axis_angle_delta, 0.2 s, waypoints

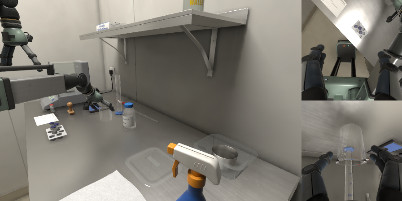R 776 -331 76, 62 -17 -77, 26 97 0, 92, tips 0 -55 145, 12 54 146, -12 54 147. L 549 -102 325, 1 0 -100, 0 -100 0, 126, tips 0 75 145, 12 -74 147, -12 -74 147. Camera -37 -704 397, 94 12 -31, 13 -99 0

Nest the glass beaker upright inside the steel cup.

right gripper: 7.2; thumb: 0.0 1.3 0.0; index: 0.0 -1.3 0.0; middle: 0.0 -1.1 0.0
left position: 0.0 0.0 0.0
